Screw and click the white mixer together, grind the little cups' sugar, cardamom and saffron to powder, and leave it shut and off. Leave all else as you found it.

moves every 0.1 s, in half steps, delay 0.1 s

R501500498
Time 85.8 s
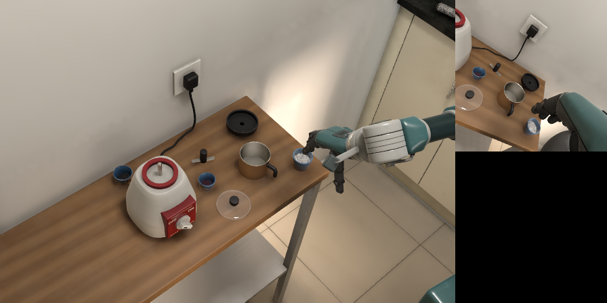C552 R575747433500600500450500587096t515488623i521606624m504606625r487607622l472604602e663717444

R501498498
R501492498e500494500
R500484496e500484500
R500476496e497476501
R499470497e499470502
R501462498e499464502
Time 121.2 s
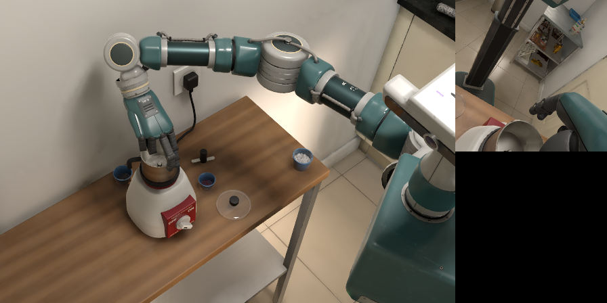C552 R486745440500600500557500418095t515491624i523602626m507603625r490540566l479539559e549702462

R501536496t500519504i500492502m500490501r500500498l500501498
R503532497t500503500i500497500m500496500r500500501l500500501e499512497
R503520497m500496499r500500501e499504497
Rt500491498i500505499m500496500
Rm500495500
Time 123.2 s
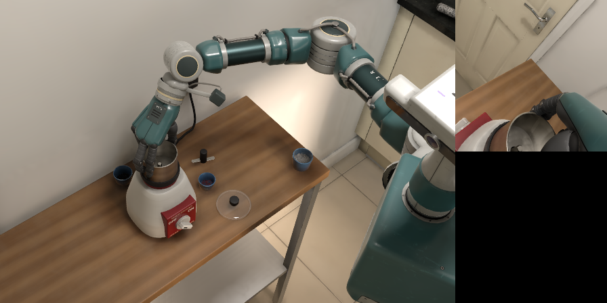C552 R487753440500600500431500428073t514504626i524592627m506591625r490541557l479540552e579704483

R503504497502584501500
R503504497501582498500r499502499l500501499
R503504497501580498500
R503506497503584499500
R504506495503586499500
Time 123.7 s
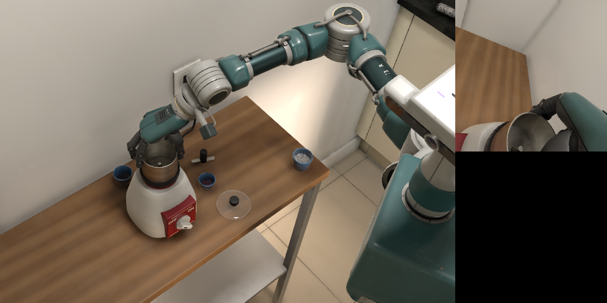C552 R487753440500600500400499495073t514504626i524592627m506591625r490543556l478541551e582699485

R504506495503592499500
R501506496501598498500
R501506496501598498500
R501508496501594498500
R503508497501580496500
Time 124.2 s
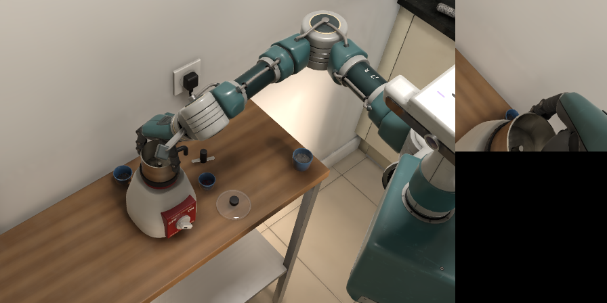C552 R486753439498600500430499571073t510504625i525592627m507592625r489543556l478541551e567701477

R505508498501560496500t508536497l500501500
R505506498501536496500t511536497
Rt515536497i496485500m498475496
Rt518536497
Rt519536497m497474496
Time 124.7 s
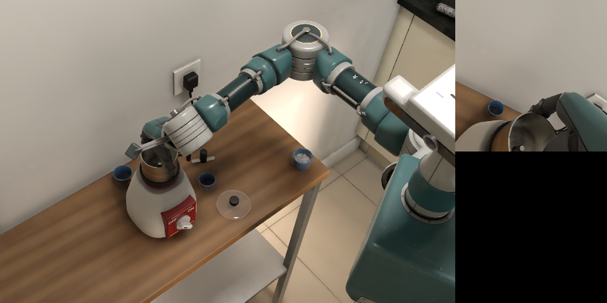C552 R486753439499600500451499587072t506505625i525591627m509592625r489543556l478542551e561702473

R505506498t516531499i497488501m497478497
R503504497501506498500t507513501i498495501m499491500
R503504497501504498500t499500500i500500501m500500501
R501502496501502498500t499499500i500501500m500501500
R501502496500500500500t499498500m500501500
R501500496500498500500t500498500i499500500m500502499
R501498498t500496500i499501500m500504500
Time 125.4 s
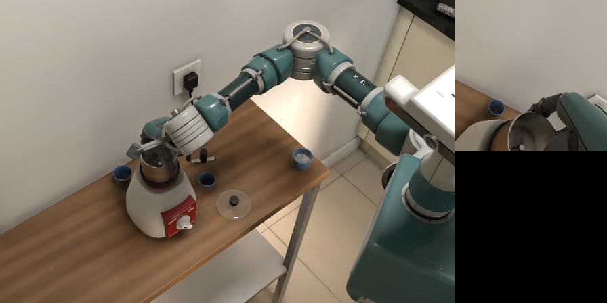C552 R486753439499600500449499586079t506501625i526595627m509595625r489543556l478542551e561702473

R499492497500498500500t505489499i498506499m499512500r500499502l500500503
R500486496502496501500t509486497i498510497m498510500r500498506l500499504e498484499
R501466496t510489498i498510497r500498504l501497506e498474499
R501446496t506499501i499502500m498498500r501498508l502497506
R501450498t502506502i500496501m499498500
